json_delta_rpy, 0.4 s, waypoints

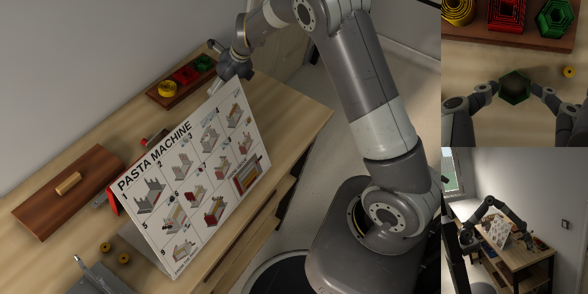R 614 -294 41, 29 -6 -96, -12 -99 3, 57, tips 0 -41 176, 30 125 157, 0 39 178, -30 120 161. Base. Camera 199 518 915, 27 -55 -79, -86 -50 5

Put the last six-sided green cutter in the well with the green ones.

{"arm": {"position": {"x": -0.4, "y": 0.0, "z": 15.3}, "grip": 0.27, "thumb": {"thumb_x": 0.0, "thumb_y": 3.0, "thumb_z": -0.4}, "index": {"index_x": 0.0, "index_y": -6.1, "index_z": 5.1}, "middle": {"middle_x": 0.0, "middle_y": -4.1, "middle_z": -1.0}, "ring": {"ring_x": 0.0, "ring_y": 1.0, "ring_z": -1.0}}, "base": {"forward": 0.1, "left": 0.0, "turn_left": 0.0}}
